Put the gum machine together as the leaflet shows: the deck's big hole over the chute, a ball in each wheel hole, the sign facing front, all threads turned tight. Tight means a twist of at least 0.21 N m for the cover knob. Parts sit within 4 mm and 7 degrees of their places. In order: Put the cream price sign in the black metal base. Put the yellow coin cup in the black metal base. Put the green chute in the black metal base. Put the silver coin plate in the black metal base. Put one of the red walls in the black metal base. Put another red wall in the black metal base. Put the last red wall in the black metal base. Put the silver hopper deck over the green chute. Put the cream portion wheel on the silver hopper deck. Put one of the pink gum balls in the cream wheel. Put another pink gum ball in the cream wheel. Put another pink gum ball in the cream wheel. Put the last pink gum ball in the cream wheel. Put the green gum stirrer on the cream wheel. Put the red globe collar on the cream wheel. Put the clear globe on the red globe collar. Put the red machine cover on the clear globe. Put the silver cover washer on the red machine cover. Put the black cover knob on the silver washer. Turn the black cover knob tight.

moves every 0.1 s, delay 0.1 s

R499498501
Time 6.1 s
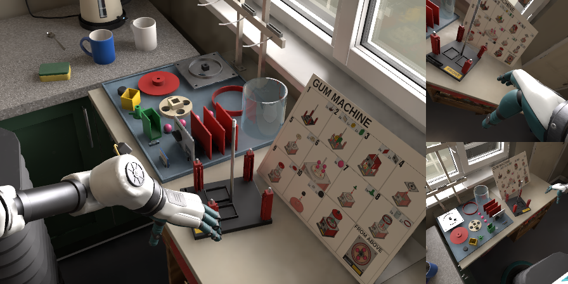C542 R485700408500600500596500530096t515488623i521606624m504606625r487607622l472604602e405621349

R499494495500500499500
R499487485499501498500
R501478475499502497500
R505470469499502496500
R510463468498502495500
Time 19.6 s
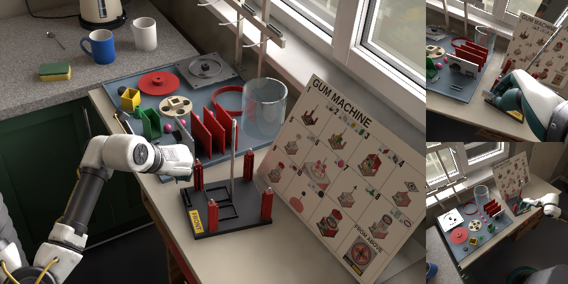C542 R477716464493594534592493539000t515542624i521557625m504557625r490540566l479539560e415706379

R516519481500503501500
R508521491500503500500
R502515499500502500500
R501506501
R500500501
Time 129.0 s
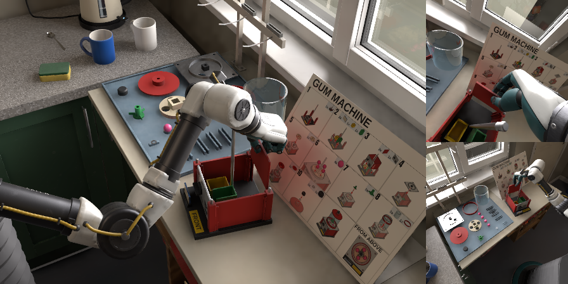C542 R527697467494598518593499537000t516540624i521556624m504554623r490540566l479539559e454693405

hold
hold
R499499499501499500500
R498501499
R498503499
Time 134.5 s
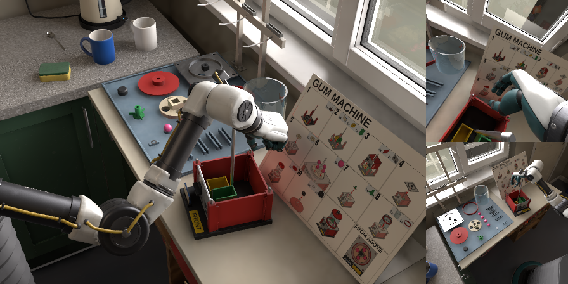C542 R527696472492597524593499536017t515531624i524562626m506562625r490540566l479539559e454693407

R477495556506504502500
R473504553506504502500
R468513549506504502500
R466518544506504502500
R463525539506503502500
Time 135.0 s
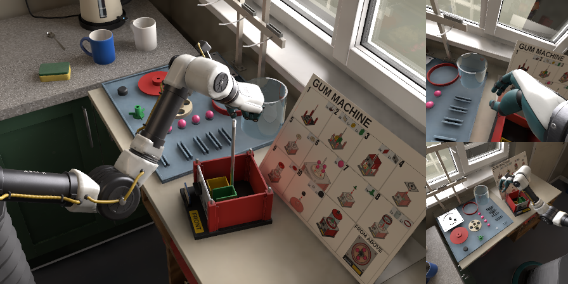C542 R514697499490594534596499530017t515531624i524562626m506563625r490540566l479539559e445697432

R462530534506503501500
R467534525505503501500
R474535517504502501500
R483533509
R491527504501501500500
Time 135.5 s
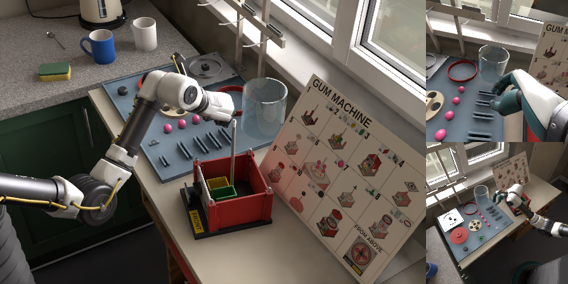C542 R499714514490590542597499525017t515531624i524562626m506563625r490540566l479539559e430710439

R496515501
hold
hold
hold
B502499502
B509497509
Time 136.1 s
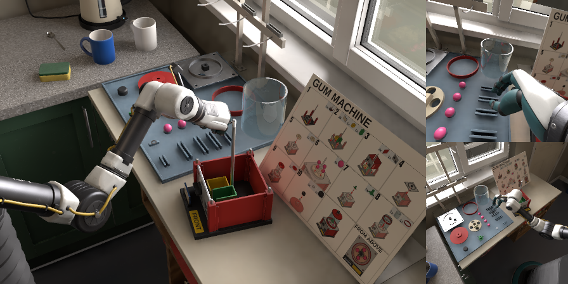C542 R498720514490590542597499524017t515531624i524562626m506563625r490540566l479539559e427714437

B518494518
B527492527
B535490534
B540489539
B542488541
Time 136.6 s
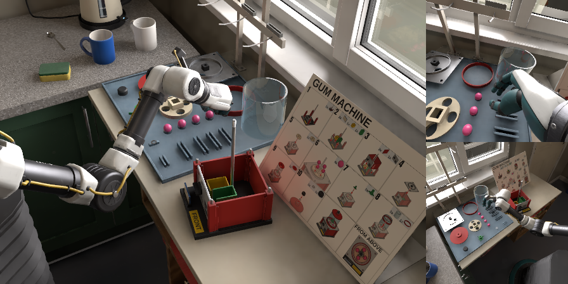C542 R499720537486590542594499533017t515531624i524562626m506563625r490540566l479539559e434714452

B543487542
R497498499 B541488540
B537490536
B530492530
B521493522
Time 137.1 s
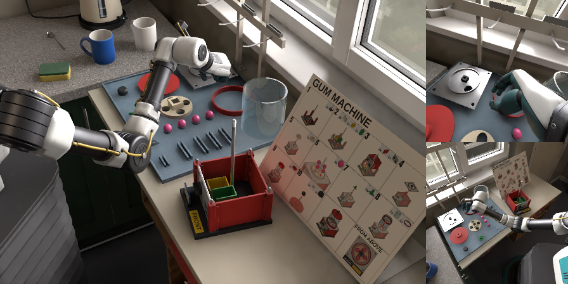C542 R496720575480590539589500546017t515531624i524562626m506563625r490540566l479539559e445714481

B511496511
hold
hold
hold
hold
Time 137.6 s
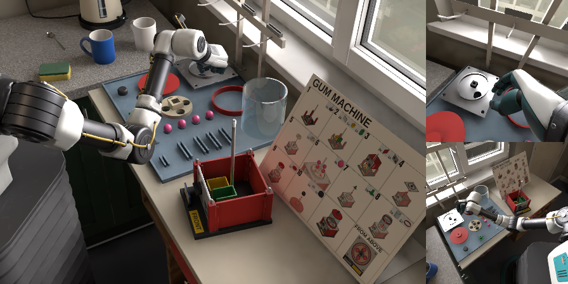C542 R494719582479590539587499549017t515531624i524562626m506563625r490540566l479539559e447714489

hold
Rt499499500i500503500m500499500
Rt499490502i499513503m500493496
Rt499475502i496528502m499482477
Rt500464500i493536499m500483462
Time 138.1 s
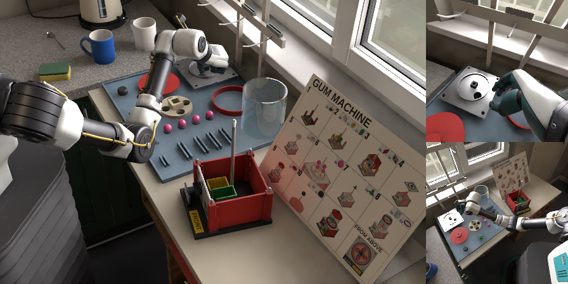C542 R495720582479590538587499549024t515525626i523570628m506559622r490540566l479539559e447714490

Rt501467497i494530496m500491459
R499498499i495517496m501497475
hold
Rt500497499m500499495
Rm500500496
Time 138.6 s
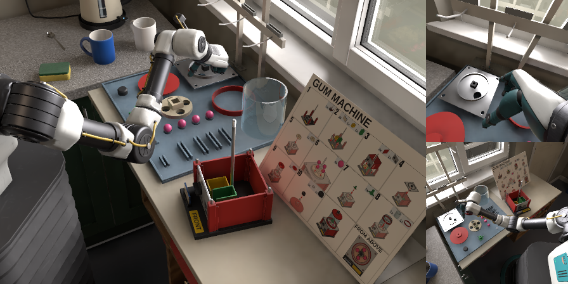C542 R495720582479590538587499549070t515489623i516604624m506543578r490540566l479539559e447714489

R496493503t500511501i500489501
R492483510t500516501i500488501
R487481523501501501500t500515501i500487501
R481491536502502501500t500512500i500489500
R485505543502502501500t500513500i500489500
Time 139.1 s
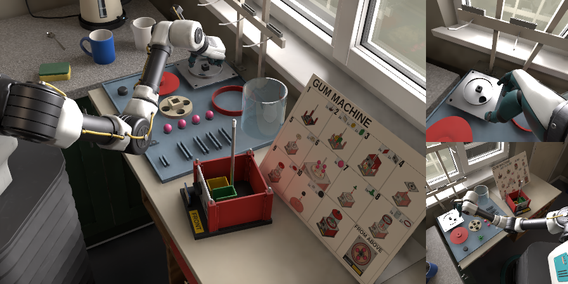C542 R492715588479589539588500548048t515504624i515591626m506543574r490540566l479539559e445711495

R496514543502501501500t500513500i500490500
R507518532t500511500i500489500
R510518518501501500500t500505500i500493500
R508514506i500495499r500500499
R504507501t500501500i500496500r500500501
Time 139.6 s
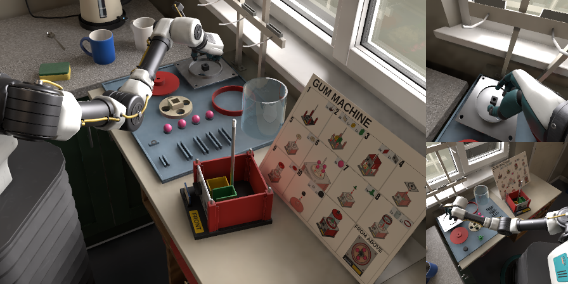C542 R492723605478589541588501547026t515518625i516575626m506543574r490540566l479539559e440701506

Rt500503500r500500501
Rt500502500i500498500r500500501
Rt500509498i500491498m500500498r500500498l500500499
Rt500503499i500496499m500501500r500500499l501500500
R499499499t500507499i500492499m500500499r500500498l500500499
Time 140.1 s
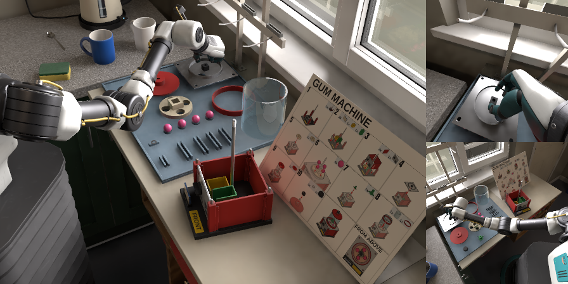C542 R493725605478588541589500546017t515524624i516568625m506543573r490540566l479539559e440701506

Rt499497501i499504501m500500502r500500501l500500501
Rm500500501
Rt500496501
hold
hold
R499506500
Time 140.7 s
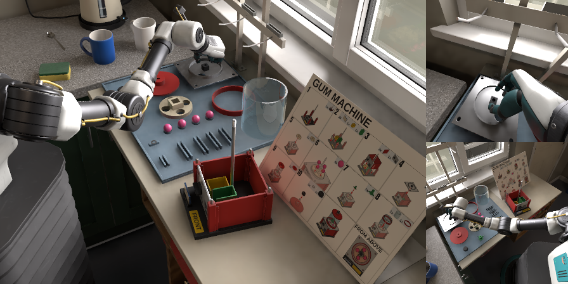C542 R493725605478588541589500546020t515522624i515571625m506543574r490540566l478539560e440701506

R499514500501500500500
R499518500
R499515499
R498508499
R498503499
